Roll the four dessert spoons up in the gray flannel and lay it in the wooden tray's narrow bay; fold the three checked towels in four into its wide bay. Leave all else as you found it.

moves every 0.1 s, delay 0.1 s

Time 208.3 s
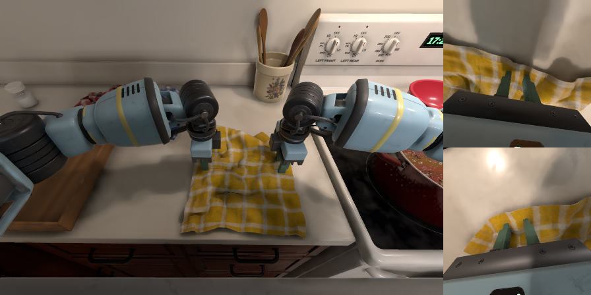C549 R539614333501600500501500400027e605554293 L485614335500600500500500600027e415559303 E500549

L499503500499500500497
hold
hold
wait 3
R500502500 L500503500499500500503
hold
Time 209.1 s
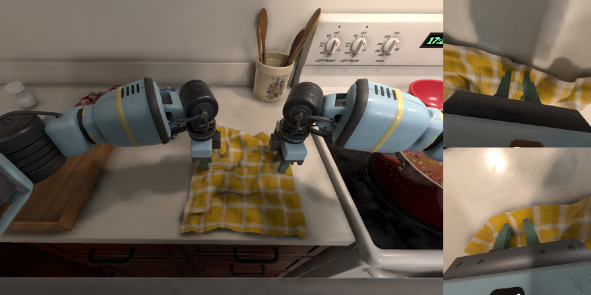C549 R539614333500600500501500400027e605554294 L485614335501600500500500600024e415559303 E500549

R500503500
L499503500500500500497
R500503500499500500496
L499503500499500500497
R501503500
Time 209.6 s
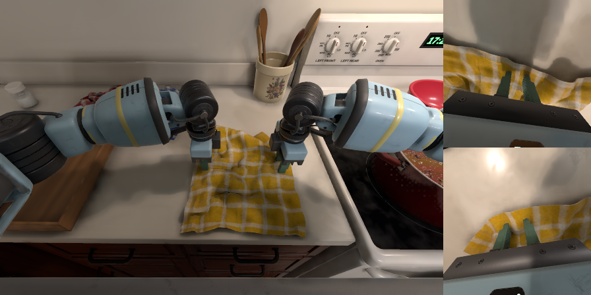C549 R539614333501600500501500400026e605554294 L485614335501600500500500600024e415559303 E500549

hold
hold
hold
hold
hold
hold
hold
hold
L500504499
hold
hold
L499503500
hold
hold
hold
hold
hold
hold
hold
L500504499
hold
hold
L499503500
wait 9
L500504499
hold
hold
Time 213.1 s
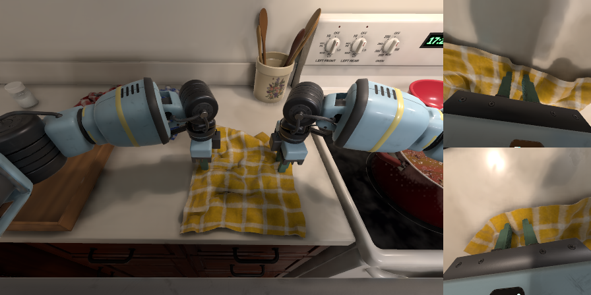C549 R540614333500600500501500400023e605554294 L485614335501600499500501600021e415559303 E500549

L500503500
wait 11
R501503500500500500496 L499504499500500500497
hold
L499503500
hold
R501503499499500500496 L500503500499500500497
hold
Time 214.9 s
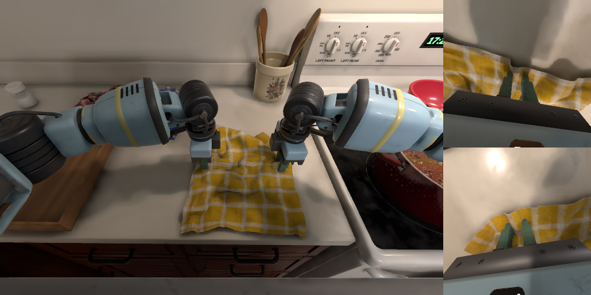C549 R540614333500600500501500400015e605554293 L485614335501600500500500600016e415559303 E500549

L499504499499500500497
L499503499
R501503500499500500496 L499503499499500500497
hold
R501503500500500500497 L499504500500500500497
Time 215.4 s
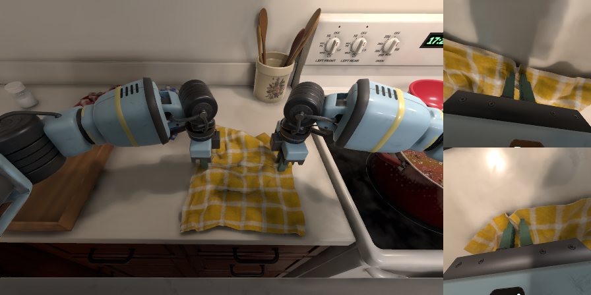C549 R540614333500600500501500400011e605554293 L485614335501600499500501600011e415559303 E500549

L499503500
R501503499499500500497 L499503500499500501497
hold
R501503500 L499503500500500500500
hold
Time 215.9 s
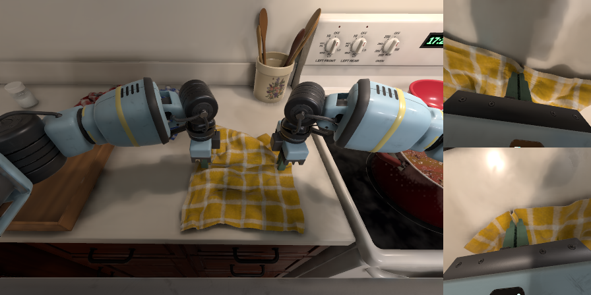C549 R540614333500600500501500400002e606554293 L485614335500600499500501600002e415559303 E500549

L498503500
R502503500
L499504501
hold
L499503500
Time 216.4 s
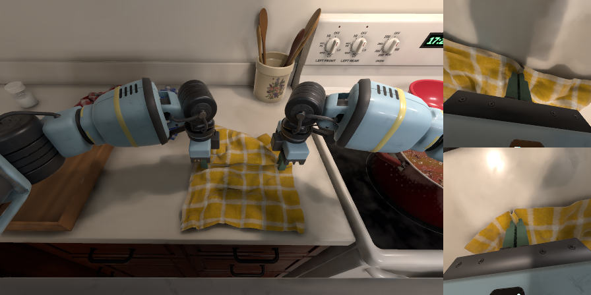C549 R540614333500600499501499400002e606554293 L484614335501600499500501600002e415559303 E500549

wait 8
R500502500
hold
R500503500
hold
hold
hold
R500503500500500500500
L499504500
hold
R500502500 L499503500
hold
R500503500
hold
hold
hold
hold
hold
R500502500
hold
R500503500
hold
hold
hold
hold
L499504500
hold
R500502500 L499503500
hold
R500503500
hold
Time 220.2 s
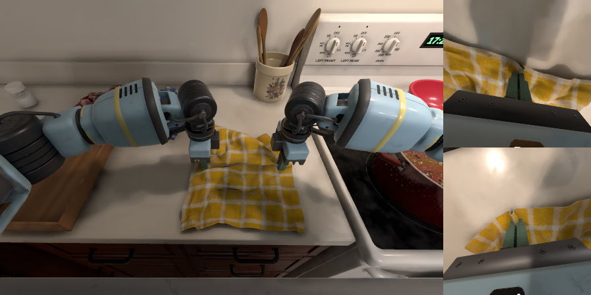C549 R540614333500600500501500400002e606554293 L484614335501600500500500600002e415559303 E500549

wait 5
R500502500
hold
R500503500
hold
hold
R501496500 L499497500
R501488500 L498490500
R500478501500501500500 L498479501
R500473501 L499472500
R501470500 L499470499500500501500
R501470500 L499470500
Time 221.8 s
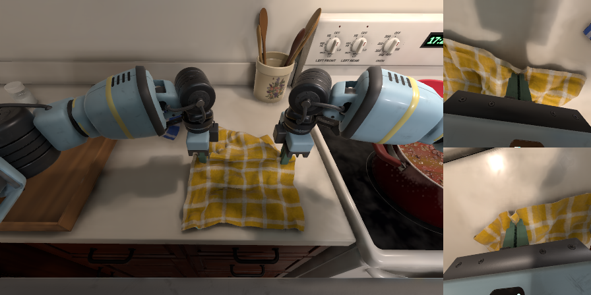C549 R541604333500600500500500400002e606549293 L484604335500600500500500600002e414553304 E500549

R501470501 L500470500
R501470501 L500471500
R501469501 L499470500
R500470501 L499470500e500477500
R501470500 L499470500e500471499
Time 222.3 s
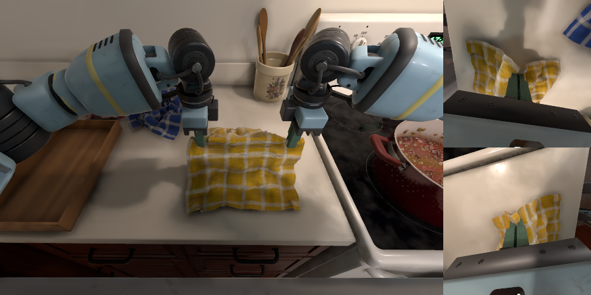C549 R541586334500600499500499400002e606541294 L484587335500600500500500600002e415543304 E500549

R501470500 L499470500e501474499
R501471501 L500470499e501473498
R501470501e497478499 L499470499e501473498
R501469501e498472497 L499469500e503474497
R501470500e497476497 L499471500e504473496
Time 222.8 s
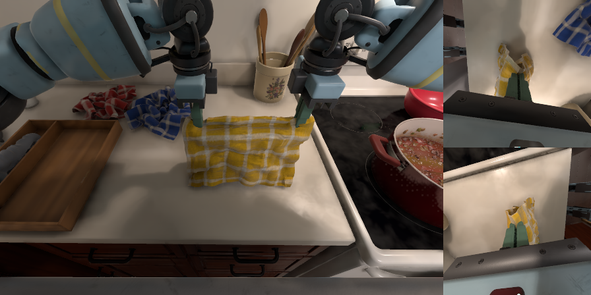C549 R541571334500600499500499400002e604533294 L483572335500600500500500600002e415531303 E500549

R501470501e496475496 L499470500e503474495
R501472501e496475496 L499471500e504475494
R501476501e497478495 L499477500e503478494
R501483501e498482495 L499484500e503485496
R501492501e500490496 L499492500
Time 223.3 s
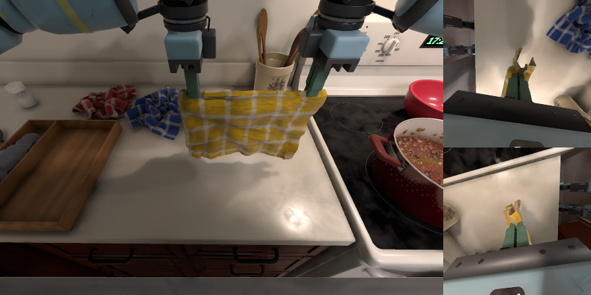C549 R541555335500600499500499400002e602518291 L483555335500600499500501600002e417516300 E500549

hold
hold
hold
hold
hold
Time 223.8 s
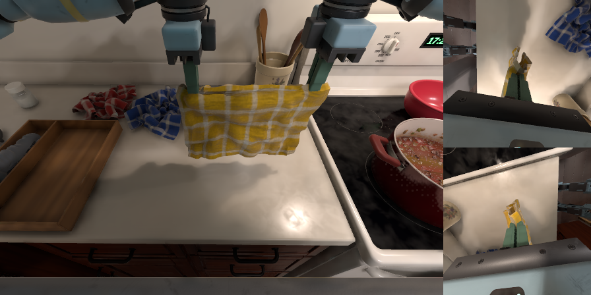C549 R541553335500600499500499400002e602517291 L483554335500600499500501600002e417516300 E500549

hold
hold
hold
hold
hold
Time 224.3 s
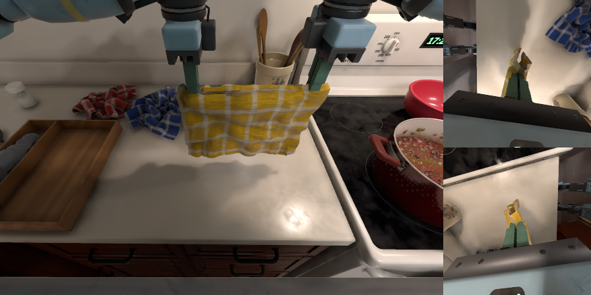C549 R541553335500600499500499400002e602517291 L483554335500600499500501600002e417516300 E500549

hold
hold
hold
hold
hold
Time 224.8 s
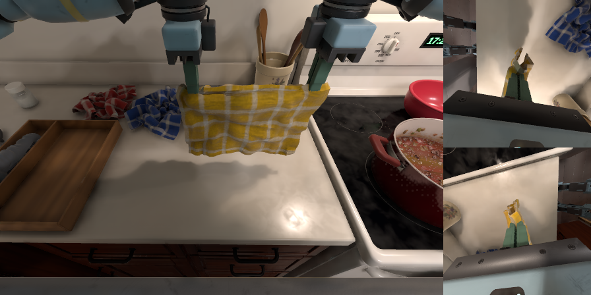C549 R541553335500600499500499400002e602517291 L483554335500600499500501600002e417516300 E500549

hold
hold
hold
hold
hold
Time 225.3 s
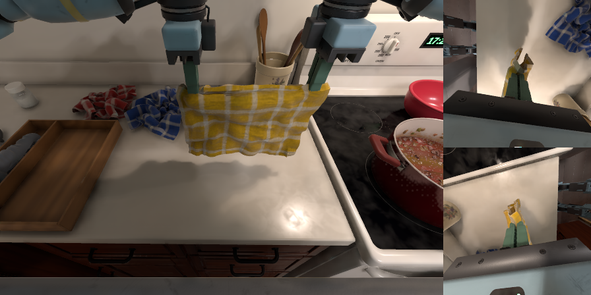C549 R541553335500600499500499400002e602517291 L483554335500600499500501600002e417516300 E500549

hold
hold
hold
hold
hold
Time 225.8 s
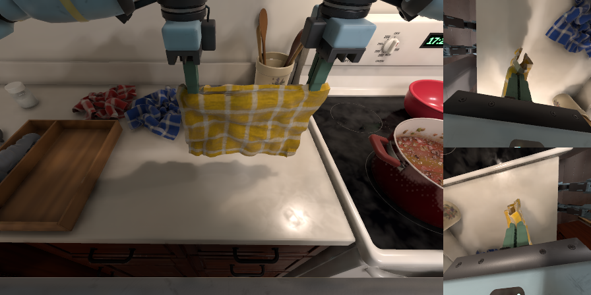C549 R541553335500600499500499400002e602517291 L483554335500600499500501600002e417516300 E500549

hold
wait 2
B500502500
B500506500
B500512500
B500518500
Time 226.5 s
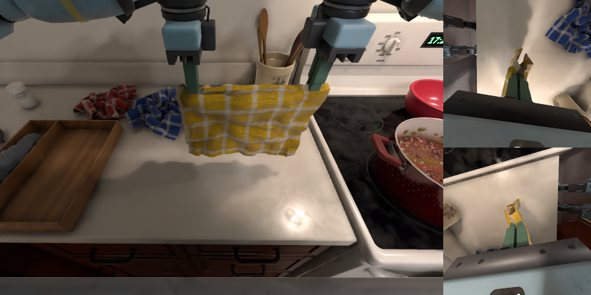C549 R541553335499600499500499400002e601517291 L483554335500600499500501600002e416516300 E500549

R499501500 B500523500
B500527499
B500530499
B500532500
B500534500
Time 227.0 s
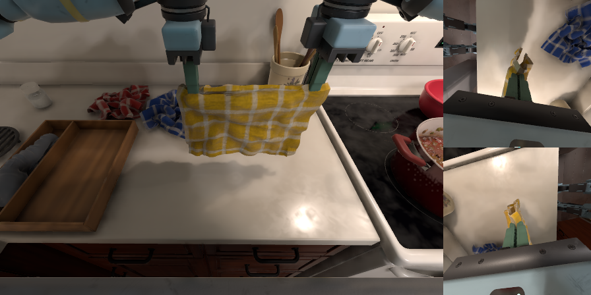C549 R541553335500600499500499400002e602517291 L483554335500600499500501600002e417516300 E500549

B500535500
B500535499
B500533499
B500531500
B500527500
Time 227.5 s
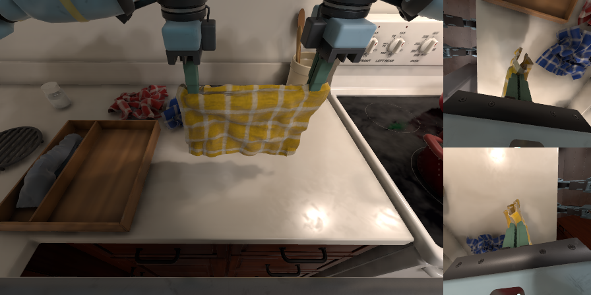C549 R541553335500600499500499400002e604517291 L483554335500600499500501600002e419516300 E500549

B500524500
B500519500
B500514500
B500509500
hold
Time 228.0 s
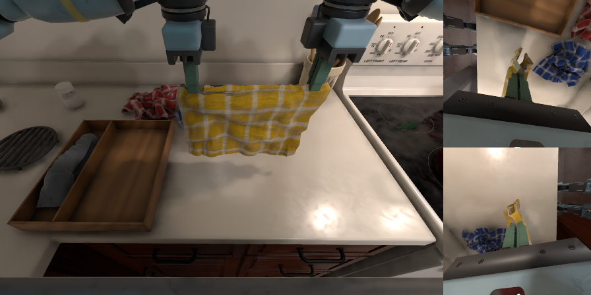C549 R541553335500600499500499400002e603517291 L483554335501600499500501600002e418516300 E500549

hold
R501500501 L502500501
R500501506503500500500 L501501506503500500500
R500504514508500500500 L498503513508500500500
R500506522512500500500 L498505522512500500500
